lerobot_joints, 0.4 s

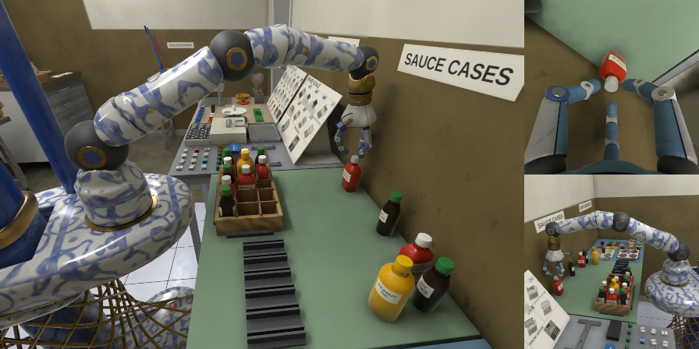R joints 7 55 0 45 0 70 -87, 718 -83 144, 16 -2 -99, 18 98 1, 38, tips 0 -27 146, 24 14 146, -23 13 146. Torso joints 528. Base. Camera 180 -561 465, 36 77 -53, 91 -42 0
{"j1.pos": 7.1, "j2.pos": 55.0, "j3.pos": -0.2, "j4.pos": 45.0, "j5.pos": 0.1, "j6.pos": 70.4, "j7.pos": -86.7, "grip.pos": 27, "thumb_x.pos": 0.0, "thumb_y.pos": -27.0, "thumb_z.pos": 146.2, "index_x.pos": 23.6, "index_y.pos": 13.8, "index_z.pos": 146.3, "middle_x.pos": -23.1, "middle_y.pos": 13.2, "middle_z.pos": 146.4, "t1.pos": 528.5, "forward.pos": 0.0, "left.pos": 0.0, "turn_left.pos": 0.0}

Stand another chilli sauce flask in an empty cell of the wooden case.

{"j1.pos": 7.3, "j2.pos": 55.5, "j3.pos": 0.0, "j4.pos": 44.4, "j5.pos": 0.1, "j6.pos": 69.8, "j7.pos": -87.2, "grip.pos": 27, "thumb_x.pos": 0.0, "thumb_y.pos": -27.1, "thumb_z.pos": 146.2, "index_x.pos": 23.7, "index_y.pos": 14.3, "index_z.pos": 146.2, "middle_x.pos": -23.0, "middle_y.pos": 14.0, "middle_z.pos": 146.3, "t1.pos": 528.5, "forward.pos": -0.2, "left.pos": 0.1, "turn_left.pos": 0.0}
